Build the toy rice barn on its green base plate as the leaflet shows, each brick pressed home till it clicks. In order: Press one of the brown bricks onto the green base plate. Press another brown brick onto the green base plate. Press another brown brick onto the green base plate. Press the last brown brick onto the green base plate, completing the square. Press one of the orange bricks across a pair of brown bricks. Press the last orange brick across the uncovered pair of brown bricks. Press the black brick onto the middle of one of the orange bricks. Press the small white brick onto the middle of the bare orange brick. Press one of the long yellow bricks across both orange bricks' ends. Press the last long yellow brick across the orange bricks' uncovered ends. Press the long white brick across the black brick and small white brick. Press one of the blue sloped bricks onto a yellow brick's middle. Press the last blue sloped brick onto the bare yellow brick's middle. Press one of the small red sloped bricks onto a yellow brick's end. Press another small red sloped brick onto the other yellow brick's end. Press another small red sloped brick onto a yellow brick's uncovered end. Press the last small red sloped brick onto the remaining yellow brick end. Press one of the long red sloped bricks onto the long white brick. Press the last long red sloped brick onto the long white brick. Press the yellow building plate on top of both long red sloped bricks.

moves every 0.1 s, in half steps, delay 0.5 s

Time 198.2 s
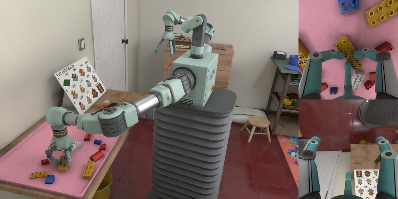C526 R537618686500600500431500428142t500418647i571541647m429541647e603580693 L411695476500600500403500475024t500524632i516491632m484490632e474623447

Lt500495498i494504497m504503497
Lt500495498i494504497m506503497
Li493504496
hold
hold
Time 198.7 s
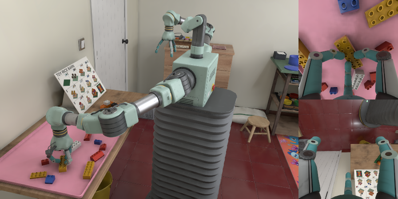C526 R537618686500600500431500428142t500418647i571541647m429541647e603580693 L411695477500600500403500475023t500524632i516491632m486491632e474623447

L503494500
L503486500
L504472505
L504456515500498500500
L511440537500494500500
L517430565500490500500
L524428590500486500500
L528430609500484500500
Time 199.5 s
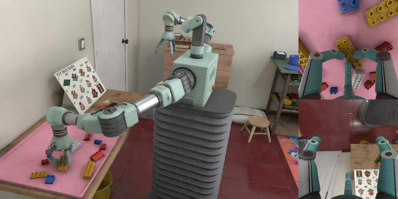C526 R537618686500600500431500428142t500418647i571541647m429541647e603580693 L411694477500600500403500475022t500523633i515491632m485491632e474623446

L531438620500482500500
L532450627500482500500
L532464627500482500500
L532480624500482500500
